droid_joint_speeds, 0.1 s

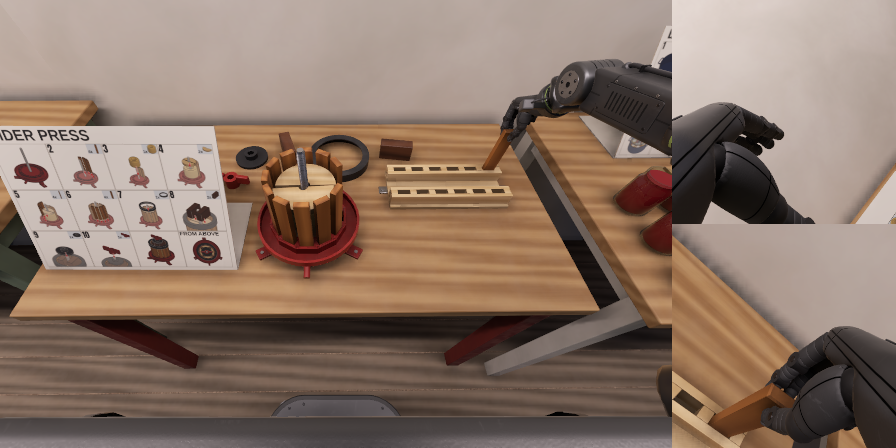R joints 94 45 -114 50 103 -39 4, 693 -406 152, 1 0 -100, 100 1 1, 7, tips 13 27 105, 21 47 106, 5 48 105, -8 33 51, -18 33 46. L joints 85 106 -64 114 126 -37 -25, 451 404 419, 55 -27 -79, -71 34 -62, 81, tips 13 10 103, 18 -89 104, 3 -90 105, -11 -90 102, -24 -88 86. Torso joints 685. Base. Head 0 54. Camera 126 0 585, 58 0 -81, 0 -100 0

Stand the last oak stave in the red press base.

[0.18, 0.05, 0.04, 0.08, -0.06, -0.18, 0.04, 1.00, 0.000, 0.000, 0.000, 0.000, 0.000, 0.000, 0.000, 0.000, 0.000, 0.000, 0.000, 0.000, 0.000, 0.000, 0.000, 0.00, 0.00, 0.00, 0.00, 0.00, 0.00, 0.00, 0.00, 0.000, 0.000, 0.000, 0.000, 0.000, 0.000, 0.000, 0.000, 0.000, 0.000, 0.000, 0.000, 0.000, 0.000, 0.000, 0.000, 0.000, 0.000, 0.00, 0.00, 0.00]
